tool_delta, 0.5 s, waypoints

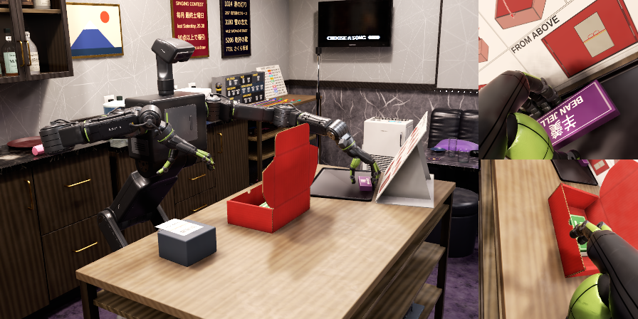R -186 438 1544, -1 100 -1, 94 1 35, 96, tips 15 -36 106, 21 129 107, 4 130 108, -12 131 104, -31 125 83. L 464 567 1841, 0 100 2, -99 -1 17, 57, tips 15 -11 124, 21 -83 125, 4 -83 125, -12 -83 121, -28 -86 109. Base. Camera 592, -1 25 97, 100 3 0

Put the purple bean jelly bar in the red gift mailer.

R500500500t499500499i500500500m500500500r500500500l500500500 L500503504500500500494t500494500i500506500m500506500r500506500l500508500 B500500500
